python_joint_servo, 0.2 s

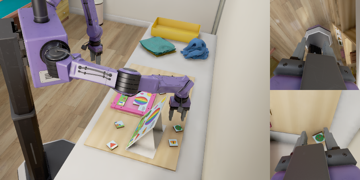R joints 93 47 61 65 -53 -78 -31, 595 -393 853, 0 0 -100, 92 -39 0, 51. L joints 141 7 8 133 -47 -16 71, 354 216 867, 0 0 -100, 26 -97 0, 51. Torso joints 776. Base. Camera -46 -1173 1781, 35 70 -62, 91 -40 7
right.servo_j([1.623, 0.821, 1.056, 1.129, -0.929, -1.368, -0.541])
right.gripper.move(0.051)
left.servo_j([2.458, 0.128, 0.139, 2.317, -0.826, -0.275, 1.237])
left.gripper.move(0.051)
torso.move(0.776)
base.move(0.000, 0.000, 0.000)

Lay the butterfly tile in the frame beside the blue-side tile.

right.servo_j([1.673, 1.028, 1.015, 1.251, -0.982, -1.357, -0.665])
